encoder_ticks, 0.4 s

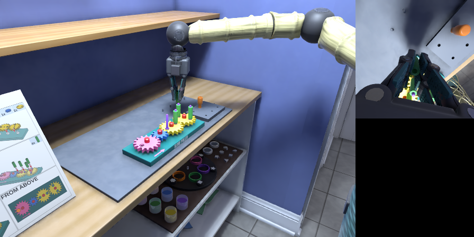R joints 108 45 72 90 102 85 -74, 825 -267 111, 1 -1 -100, -89 -45 -1, 11. Torso joints 565. Base. Camera 215 474 491, 57 -69 -45, -77 -64 0
3277,2559,2871,3074,3209,3017,1209,11,565,0,0,2048

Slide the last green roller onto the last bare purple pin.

3309,2517,2884,3138,3242,3027,1312,0,565,0,0,2048
